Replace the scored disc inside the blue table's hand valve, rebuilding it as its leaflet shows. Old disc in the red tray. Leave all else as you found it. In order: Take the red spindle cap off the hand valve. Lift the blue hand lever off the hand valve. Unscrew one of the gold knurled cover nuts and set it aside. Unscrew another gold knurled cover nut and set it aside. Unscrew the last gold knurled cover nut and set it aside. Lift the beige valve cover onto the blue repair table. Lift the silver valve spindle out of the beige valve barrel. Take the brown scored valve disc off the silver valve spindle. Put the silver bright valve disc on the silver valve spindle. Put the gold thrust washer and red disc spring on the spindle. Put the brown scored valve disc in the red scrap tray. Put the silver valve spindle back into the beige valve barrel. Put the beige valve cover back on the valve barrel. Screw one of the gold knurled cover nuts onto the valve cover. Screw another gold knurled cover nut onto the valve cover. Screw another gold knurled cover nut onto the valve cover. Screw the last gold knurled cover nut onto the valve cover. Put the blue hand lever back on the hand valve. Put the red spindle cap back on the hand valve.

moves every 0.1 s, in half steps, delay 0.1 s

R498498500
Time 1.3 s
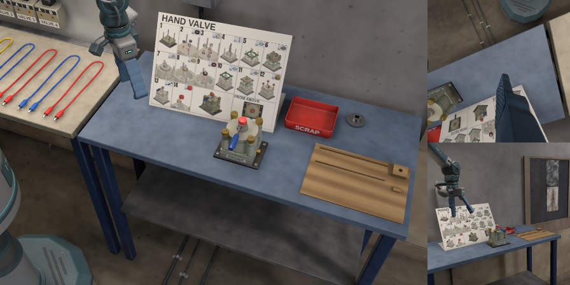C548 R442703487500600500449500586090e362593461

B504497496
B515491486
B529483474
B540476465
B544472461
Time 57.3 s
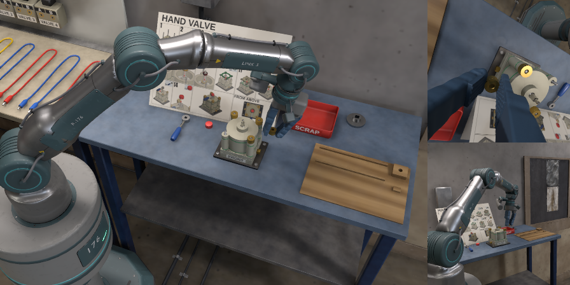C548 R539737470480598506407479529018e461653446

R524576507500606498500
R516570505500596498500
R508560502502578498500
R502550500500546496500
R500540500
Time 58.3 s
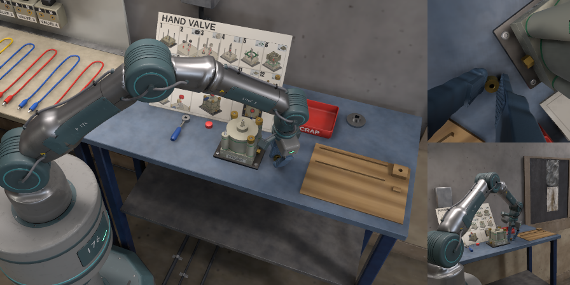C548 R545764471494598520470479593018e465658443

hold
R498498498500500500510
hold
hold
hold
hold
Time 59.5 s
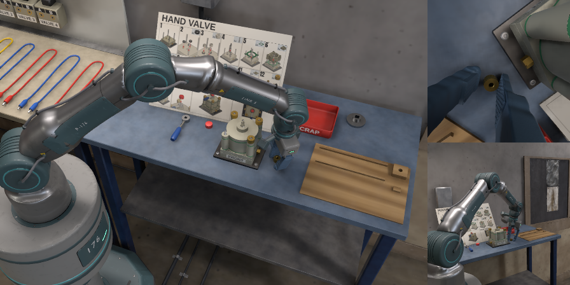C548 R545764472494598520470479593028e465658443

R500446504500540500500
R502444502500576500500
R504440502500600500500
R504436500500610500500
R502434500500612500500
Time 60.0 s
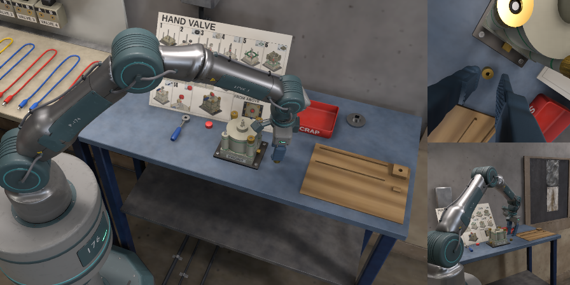C548 R546752472503598521515479597029e458649443

R500436500500614500500
R496438502500614500500
R488440507498614500500
R479450513498612500500
R469462520498610500500
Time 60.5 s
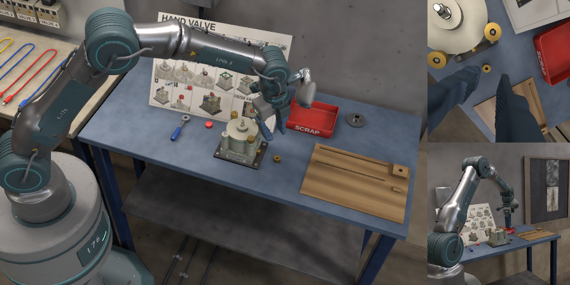C548 R546736473519598508591479537029e447639445

R461478526500610500500
R457490530500608500500
R461504524500600500500
R471514517498586500500
R482526507500556500500
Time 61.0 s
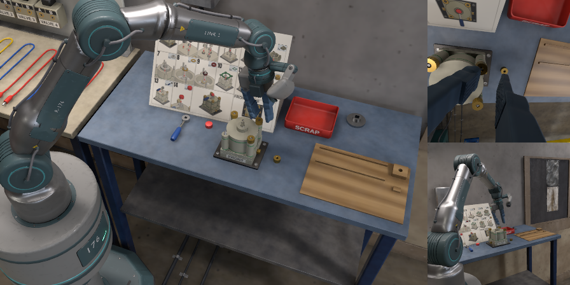C548 R537731480518598489582479447029e442637453

R492534502
R494528498500504502500
R496520500
R496510502500500500500
R496502500
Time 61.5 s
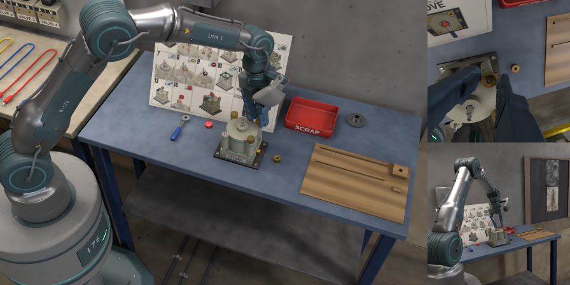C548 R535739481514598485566479428029e444640456

hold
R498498498
R498498498500500500472
hold
hold
hold
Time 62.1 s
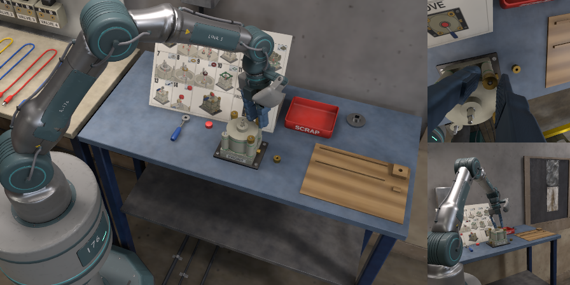C548 R535739481514598485566479428028e444640456

hold
hold
R502494494500498498500
R504494498500460498500
R508494502500414498500
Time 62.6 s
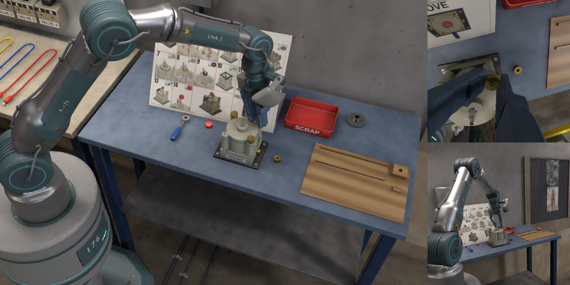C548 R535740482514598485569480430019e444640456

R506496506500388498500
R504496508500382498500
R502496508500384498500
R498496508500388498500
R496496508500388498500
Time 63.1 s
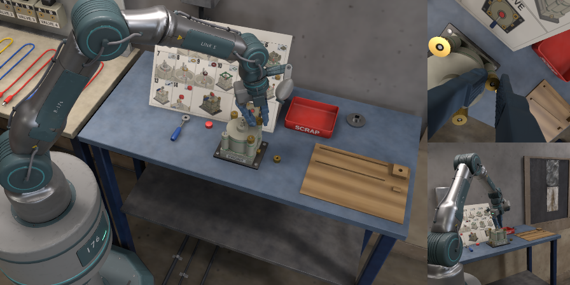C548 R536740484520598505596480519018e441636451

R494496508500386498500
R490496506500382498500
R488496505500380498500
R486496503502378498500
R486496501502378500500
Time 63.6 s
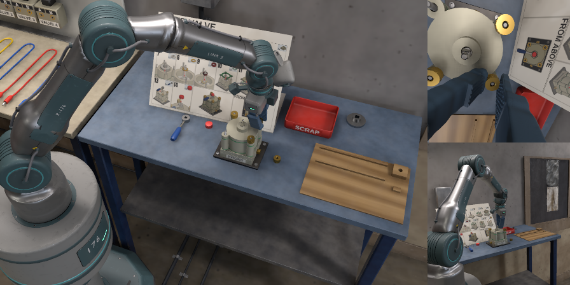C548 R534740487507598519532480593018e445638448

R484496499502378500500
R484496495502378498500
R486496493502378498500
R488496491500378500500
R489496488500378500500
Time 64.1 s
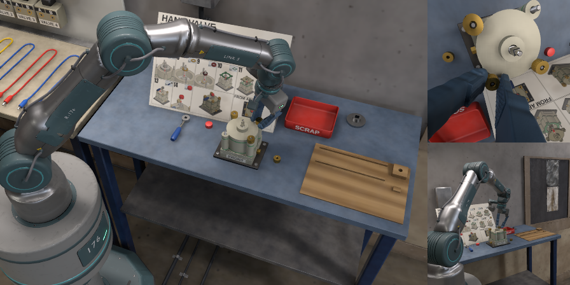C548 R531740486486598515431480570018e452645450

R491496486500380500500
R493496486502380500500
R497496486500380500500
R499496486500380500500
R501496486500380500500
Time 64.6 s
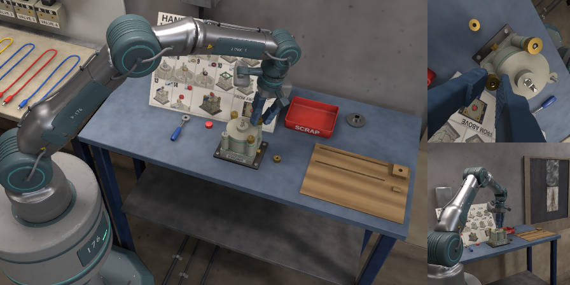C548 R530740483480598494407479470018e456650455

R505498488500378500500
R508498490500378500500
R510498494500380500500
R510498496500380500500
R508498498500402500500
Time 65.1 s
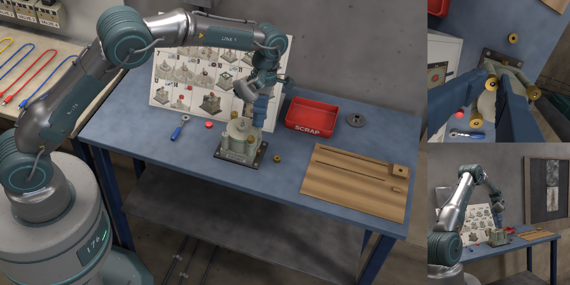C548 R532740481497598480485479403018e451647458

R504498500500448500500
R500498500500484500500
hold
hold
R498498498500502500511
hold
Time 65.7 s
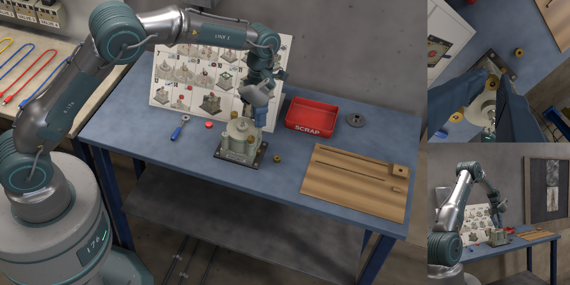C548 R533740481504598480519479404018e448644458

hold
hold
hold
R496496500
R496494498500508500500
R494488496500522500500
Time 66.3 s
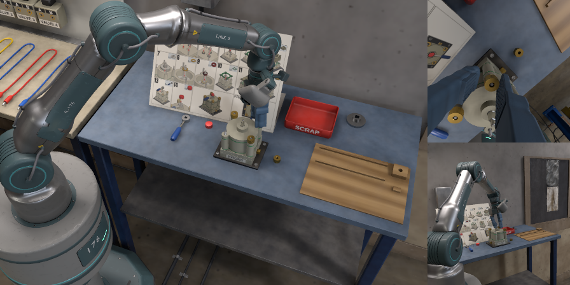C548 R533740481504598480518479404029e448644458

R492486494500548500500
R488490497500582500500
R486496501500606500500
R484496505500616500500
R484496507500618500500
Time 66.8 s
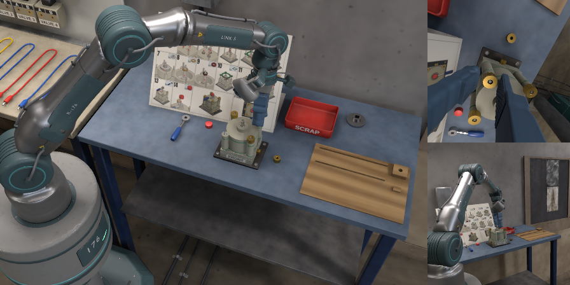C548 R531738481493598481465479409029e451647458

R486496511500618500500
R489498513500616500500
R493496514502616500500
R495496514502616500500
R499496514502616500500
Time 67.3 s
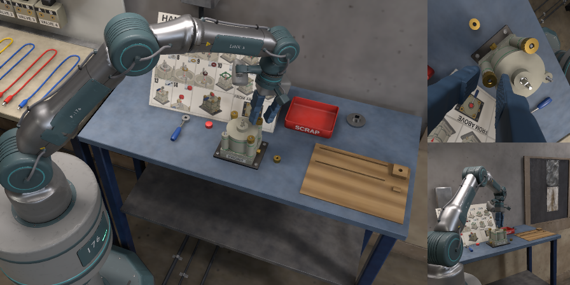C548 R529738484480598497403480487029e455649455

R503498514500616500500
R507498512500618500500
R508496510502618500500
R508496508502616498500
R510496504500616498500
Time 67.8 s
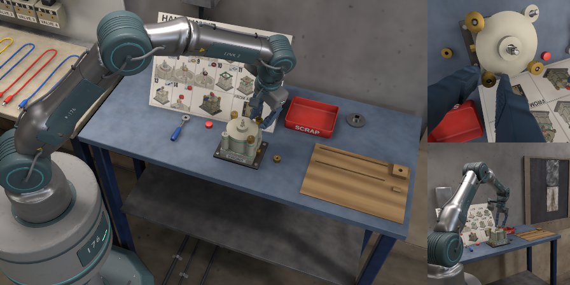C548 R531738488487598516442479578029e452645450

R512496501500618500500
R514496497500618500500
R514496495500616498500
R512496493500616498500
R510496490500618500500
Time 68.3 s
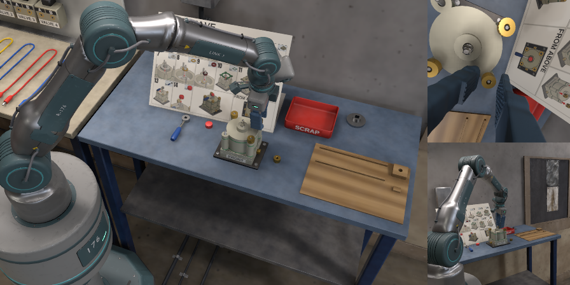C548 R534738488508598519540479589029e444638448

R507498486500616500500
R505496484498614498500
R501496484498614500500
R497496484498616500500
R495500484498610500500
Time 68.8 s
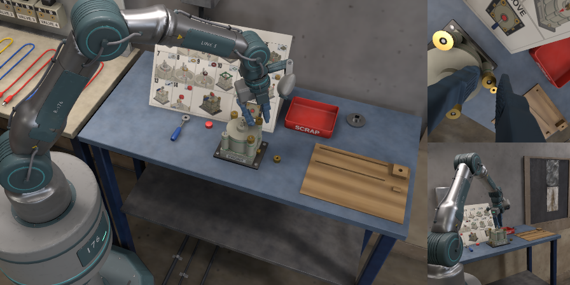C548 R537738485521598503597479510029e441636451

R491506488498592498500
R492510492500564498500
R492508496500532500500
hold
hold
